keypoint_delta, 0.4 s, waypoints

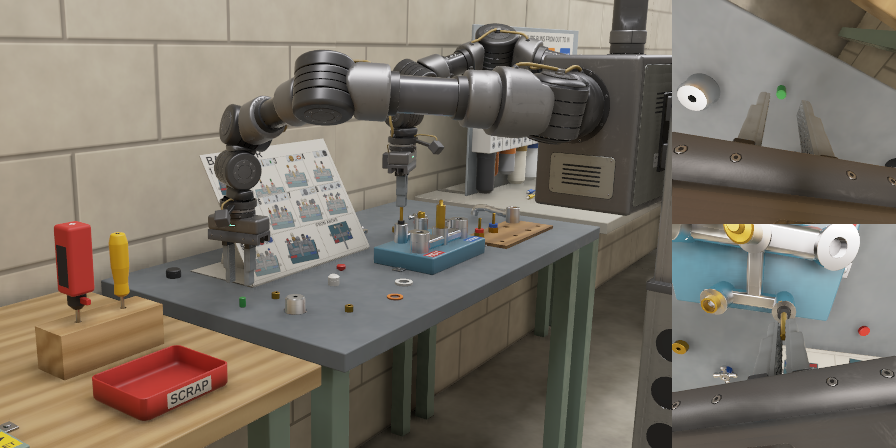R 156 345 1774, 0 100 0, -28 0 -96, 6. L -181 423 1410, 0 100 0, -90 0 44, 31. Base. Camera 1304, 0 22 98, 100 -1 0

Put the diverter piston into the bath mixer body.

R500504500498500494502500506 L500500501499499500499499499 B500500500
